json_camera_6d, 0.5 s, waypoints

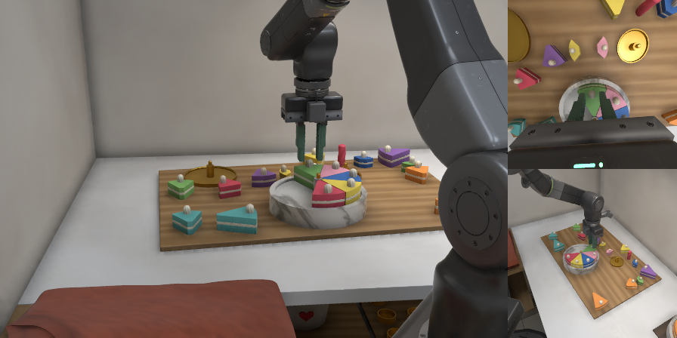R 112 -29 1149, 1 94 34, 99 -6 14, 26. Base. Camera 462, 0 -94 -34
{"arm": {"position": [0.112, -0.029, 1.149], "rotation": [-0.155, -0.336, 0.929, 0.988, -0.058, 0.143], "gripper": 0.026}, "base": [0.000, 0.000, 0.000]}

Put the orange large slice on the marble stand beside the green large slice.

{"arm": {"position": [0.186, -0.047, 1.120], "rotation": [0.249, -0.331, 0.910, 0.968, 0.084, -0.234], "gripper": 0.026}, "base": [-0.001, 0.000, 0.000]}
